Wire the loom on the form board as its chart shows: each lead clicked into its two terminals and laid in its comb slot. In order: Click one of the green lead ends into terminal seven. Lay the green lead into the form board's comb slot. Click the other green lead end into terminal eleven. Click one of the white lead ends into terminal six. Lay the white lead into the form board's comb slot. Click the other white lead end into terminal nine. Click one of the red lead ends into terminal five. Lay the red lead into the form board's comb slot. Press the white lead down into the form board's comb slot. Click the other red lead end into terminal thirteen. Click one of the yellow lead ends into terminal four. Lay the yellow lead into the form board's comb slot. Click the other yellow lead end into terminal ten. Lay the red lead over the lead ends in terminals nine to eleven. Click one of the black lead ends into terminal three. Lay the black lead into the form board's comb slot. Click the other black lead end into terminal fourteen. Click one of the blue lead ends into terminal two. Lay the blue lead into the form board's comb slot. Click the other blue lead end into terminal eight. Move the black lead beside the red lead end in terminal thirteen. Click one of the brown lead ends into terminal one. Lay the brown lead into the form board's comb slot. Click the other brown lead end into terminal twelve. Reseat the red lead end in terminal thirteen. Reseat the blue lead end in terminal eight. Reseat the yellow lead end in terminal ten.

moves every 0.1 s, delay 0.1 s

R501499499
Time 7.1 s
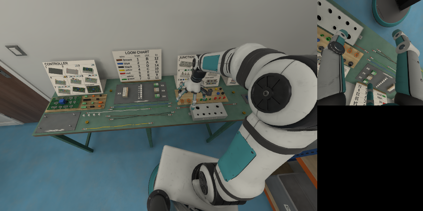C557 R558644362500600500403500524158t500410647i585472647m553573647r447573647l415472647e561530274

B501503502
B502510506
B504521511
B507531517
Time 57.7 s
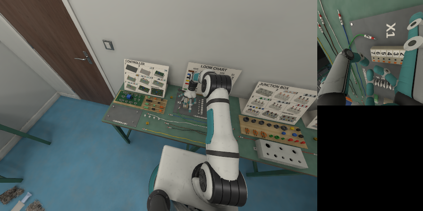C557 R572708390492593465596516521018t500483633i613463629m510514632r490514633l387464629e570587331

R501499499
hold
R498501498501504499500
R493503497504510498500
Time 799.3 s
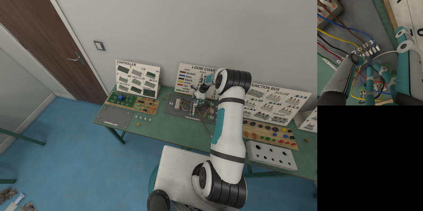C557 R594710400500600499597500477018t500484646i592470644m510513647r489515647l447483647e579579326

hold
hold
Rt500495500i494502503m498497500r502497500l492497500
Ri495502502
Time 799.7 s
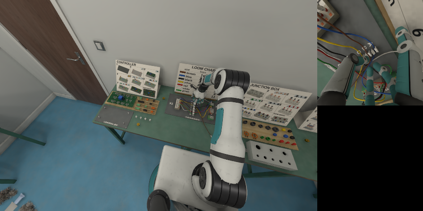C557 R594710401500600500597500476018t500483646i591471645m509512647r489514647l446482647e579579326

Rt500495500i492503503m498497500r502497500l492497500
Rt500495500i492503503m498497500r502497500l492498500
Rt500494500i492502503m498497500r502497500l492498499
Rt500494501i492502503m498497500r502497500l492498499
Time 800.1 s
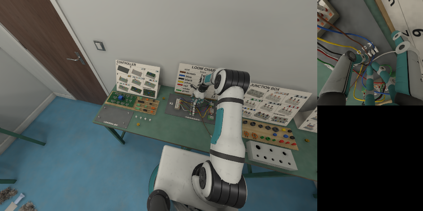C557 R594710401500600500597500476017t500475646i580474649m507509647r492510647l434479646e579579326

Rt500496500i492502502m498498499r502497499l492497499
Rt500498500i493503502r503498500l492497499
Ri494502501r503498500l492497498
Ri495502501r503498500l492497498
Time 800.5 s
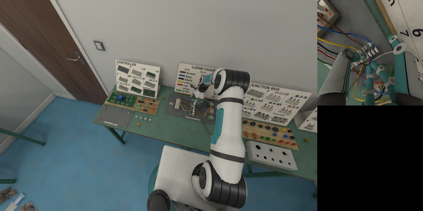C557 R594710401500600500597500476017t500472647i572477651m506507647r493508648l426476645e579579326

Ri496501500l492497498
Ri496501500r502498499l492498498
Ri497501500l492498497
R501502499i496501500l492498497
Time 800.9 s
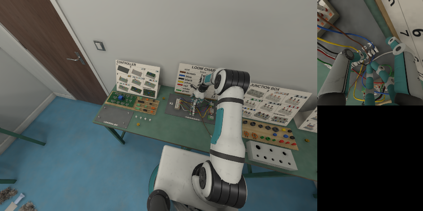C557 R594710401500600500597500476016t500472647i567478651m507507647r493507648l416473643e579579326

R501506499l492497497
R501508499i497501500l493497497
R501507499i497501500l493497496
R500506499i497501500l493498496
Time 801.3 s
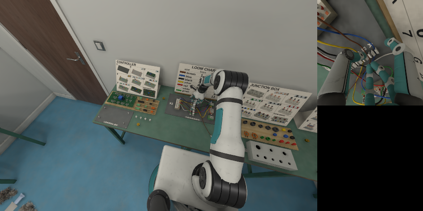C557 R594713401500600500597500476016t500472647i563479651m507507647r493507648l406469638e579581327

R500506499i497501500
hold
Ri498501500l498499499
R501499499i498501499l498499499
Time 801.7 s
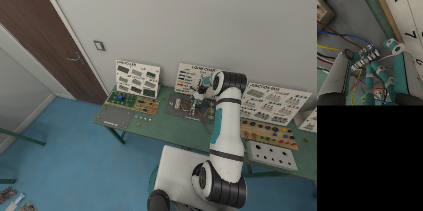C557 R594715401500600500597500476016t500472647i560480651m507507647r493507648l403468637e579582327

Rl498499499
Ri498501499l498499499
Ri497501499l498499499
R500500498i497501499l497499499
R500502498i497501499
R501504499i497501499l497500499
